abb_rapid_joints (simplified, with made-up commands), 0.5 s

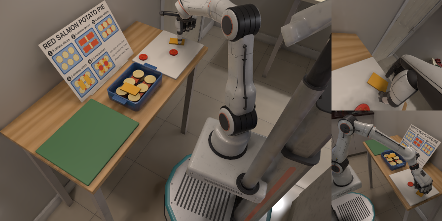R joints 46 16 100 -41 39 40, 483 -497 54, 0 -1 -100, 28 -96 1, 35, tips 21 28 176, 21 105 178, 9 62 105, -14 57 94, -30 56 85. Torso joints 391. Base. Camera 97 678 909, 23 -59 -77, -92 -39 3
MoveAbsJ [45.5,16.0,100.2,-41.5,39.3,39.7], v10, fine, tool0;
g_MoveTo 34.7;
Set_thumb [21.2,27.7,176.5];
Set_index [21.5,105.5,177.8];
Set_middle [9.1,61.7,105.0];
Set_ring [-14.2,57.1,94.0];
Set_little [-30.2,55.6,84.9];
Set_torso [390.9];
Set_base [0.0,0.0,0.0];

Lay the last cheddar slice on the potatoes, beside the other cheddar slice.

MoveAbsJ [45.3,17.0,100.7,-43.1,38.1,42.7], v20, fine, tool0;
g_MoveTo 34.8;
Set_thumb [21.1,27.9,176.4];
Set_index [21.4,105.1,177.7];
Set_middle [9.1,61.8,105.1];
Set_ring [-14.3,57.3,93.4];
Set_little [-30.2,55.9,85.1];
Set_base [-0.1,0.2,0.0];
